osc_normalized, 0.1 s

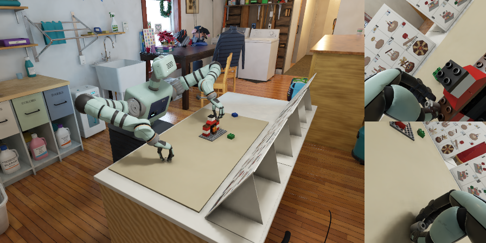R 482 -346 827, 0 0 -100, 80 61 0, 12, tips 13 25 104, 20 50 106, 5 49 105. L 545 91 900, 3 1 -100, -99 12 -3, 7, tips 13 -28 104, 21 -48 105, 5 -48 105. Base. Camera 1092 -1085 1459, -52 75 -41, 83 56 -2

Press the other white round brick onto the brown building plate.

[0.000, 0.000, 0.000, 0.000, 0.000, 0.000, 0.76, 0.000, -0.010, 0.000, 0.001, 0.010, -0.001, 0.000, -0.009, 0.001, -0.001, -0.001, -0.014, 0.000, 0.000, 0.000, 1.00, 0.000, 0.000, 0.000, 0.000, 0.000, 0.000, 0.000, 0.000, 0.000, 0.000, 0.000, 0.000]
